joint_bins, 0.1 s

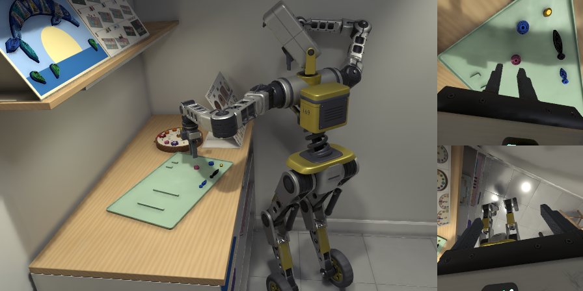R joints 138 46 -108 109 -54 97 -120, 358 -185 302, 0 0 -100, 0 -100 0, 110. L joints 89 127 -94 127 -92 85 -95, 175 493 74, 1 0 -100, -100 9 -1, 29. Torso joints 389. Base. Camera -1227 981 823, 82 -36 -44, -43 -90 -7

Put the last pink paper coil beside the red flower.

128 128 128 128 128 128 128 255 127 129 122 128 124 122 127 67 128 128 128 128
